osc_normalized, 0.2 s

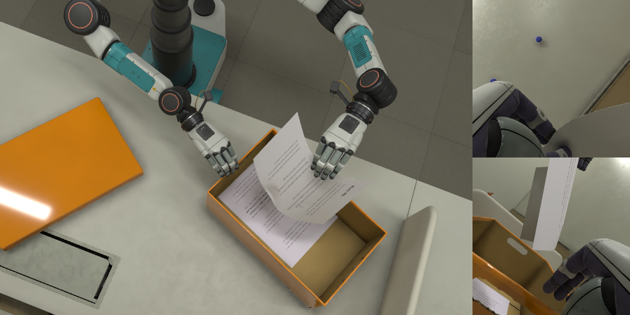R 529 393 911, 30 56 -77, 36 68 64, 39, tips 15 20 122, 21 73 123, 4 74 123, -12 75 120, -28 79 107. L 535 595 1139, 66 -8 -74, -69 31 -65, 8, tips 22 -41 121, 21 -55 121, 4 -72 123, -12 -73 120, -27 -75 108. Camera 996 451 2278, -34 -3 -94, -35 93 9

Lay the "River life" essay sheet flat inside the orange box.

[-0.009, 0.018, 0.009, 0.000, 0.000, 0.000, 0.11, -0.006, 0.037, -0.003, 0.000, 0.000, 0.000, 0.000, 0.000, 0.000, 0.000, 0.000, 0.000, -0.001, -0.031, 0.005, 0.165, 0.047, -0.072, 0.027, 0.046, -0.008, 0.89, 0.000, 0.000, 0.000, 0.000, 0.000, 0.000, 0.000, 0.000, 0.000, 0.000, 0.000, 0.000, 0.000, 0.000, 0.000]
